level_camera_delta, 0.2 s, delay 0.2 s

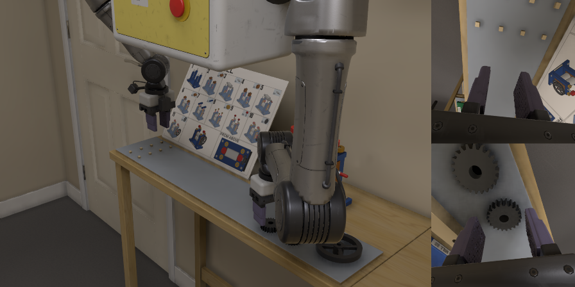R 135 623 1011, 0 100 0, -90 0 -44, 55. L -169 550 1401, 0 100 0, 75 0 66, 34. Base. Camera 668, 0 40 92, 100 -1 0

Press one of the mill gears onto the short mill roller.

R499522500500500500500 L499500500 B500500500
